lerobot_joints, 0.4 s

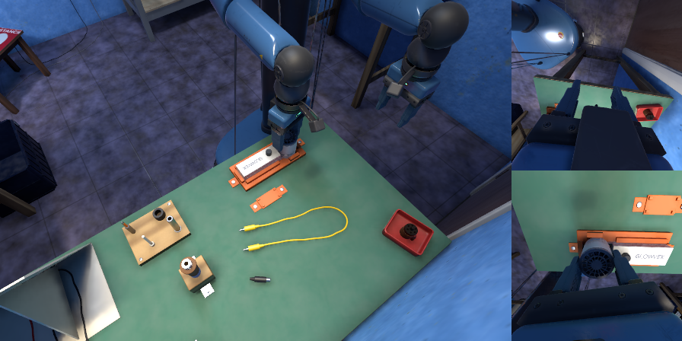R joints -45 16 75 0 -91 164, 398 105 69, 0 0 -100, 87 -49 0, 57. L joints 30 -14 119 0 -105 108, 308 349 127, 0 0 -100, 67 74 0, 59. Torso joints 802. Base. Camera 847 152 658, -49 -15 -86, -24 97 -3
{"right_j1.pos": -45.2, "right_j2.pos": 15.7, "right_j3.pos": 74.8, "right_j4.pos": 0.0, "right_j5.pos": -90.5, "right_j6.pos": 164.5, "right_grip.pos": 60, "left_j1.pos": 30.3, "left_j2.pos": -14.1, "left_j3.pos": 118.9, "left_j4.pos": 0.0, "left_j5.pos": -104.9, "left_j6.pos": 107.7, "left_grip.pos": 63, "t1.pos": 801.8, "forward.pos": 0.0, "left.pos": 0.0, "turn_left.pos": 0.0}

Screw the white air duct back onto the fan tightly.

{"right_j1.pos": -45.3, "right_j2.pos": 15.6, "right_j3.pos": 75.0, "right_j4.pos": -0.1, "right_j5.pos": -90.4, "right_j6.pos": 165.6, "right_grip.pos": 76, "left_j1.pos": 30.3, "left_j2.pos": -14.1, "left_j3.pos": 118.8, "left_j4.pos": 0.0, "left_j5.pos": -104.9, "left_j6.pos": 107.7, "left_grip.pos": 63, "t1.pos": 801.7, "forward.pos": 0.1, "left.pos": 0.0, "turn_left.pos": 0.0}
